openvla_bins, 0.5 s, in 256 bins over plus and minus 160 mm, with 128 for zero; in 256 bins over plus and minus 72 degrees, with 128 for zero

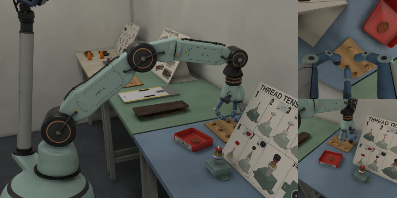R 322 81 1338, 3 93 36, -55 -28 78, 36, tips 0 -26 133, 23 13 133, -22 13 133. Base. Camera 661, -5 -93 -36

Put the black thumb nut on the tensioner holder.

166 139 151 128 128 128 65 128 128 128 128 128 128 128 128 128 128 128 128
